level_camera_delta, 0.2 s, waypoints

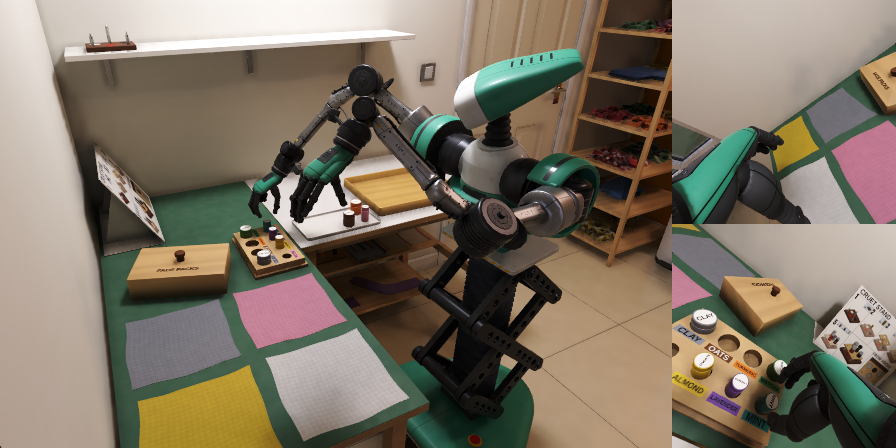R -236 708 1425, -1 100 -1, -91 -1 -41, 40, tips 15 19 125, 24 74 126, 7 75 126, -10 41 66, -22 39 60. L -36 439 905, 0 100 0, 86 0 50, 96, tips 15 12 123, 21 -106 124, 4 -106 125, -13 -107 122, -28 -104 102. Base. Camera 815, 0 47 88, 100 0 0

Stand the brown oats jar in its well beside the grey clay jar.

R522483510500499499517t499492500i500509500m500508500l500500500 L500500500 B500500500
